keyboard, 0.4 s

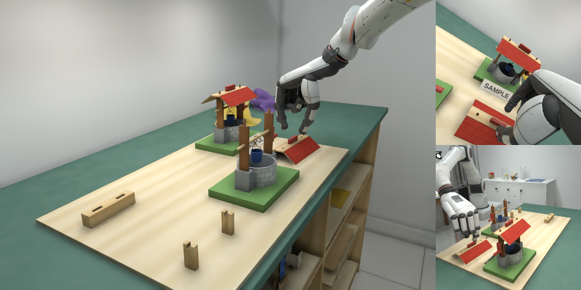R 200 271 892, -4 100 3, -73 -5 68, 19, tips 22 38 177, 22 94 179, 9 62 105, -14 58 94, -30 56 85. Base. Camera 361, -1 34 94, 100 2 0

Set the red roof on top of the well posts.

> d1 f23 x11 thumb 0 4 0 index 0 -2 0
